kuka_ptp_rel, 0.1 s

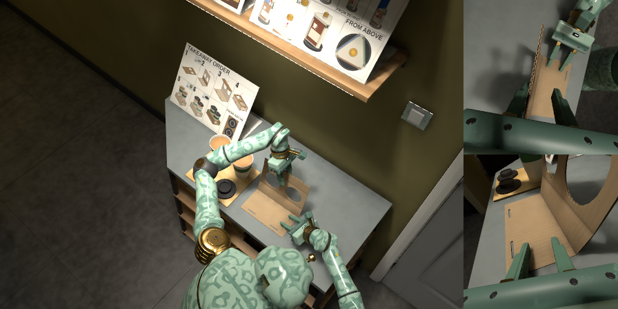R joints 77 -4 -76 73 -109 48 -50, 506 256 17, -8 86 -51, 100 9 1, 36. L joints 95 64 -51 95 -124 131 -89, 552 344 178, -1 -35 -94, -97 -24 10, 39. Torso joints 112. Base. Camera -121 -254 1615, 33 46 -82, 81 -59 -1

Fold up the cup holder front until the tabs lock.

L: PTP_REL {A1 -3.27, A2 2.04, A3 2.91, A4 4.32, A5 0.98, A6 -4.89, A7 3.34}
L: GRIP(0.1)
